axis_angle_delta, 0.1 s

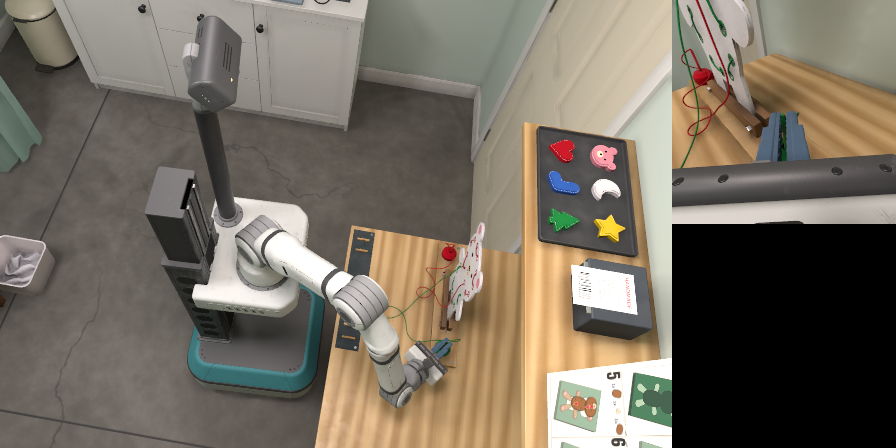R 609 -167 88, 65 71 -26, 74 -68 0, 5. Base. Camera 239 -630 1615, 1 47 -89, 99 11 7

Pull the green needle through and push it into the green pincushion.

position: 0.1 -0.1 0.0; rotation: -0.06 -0.61 -0.79 0.1; gripper: 2.2
base: 0.0 0.0 0.0
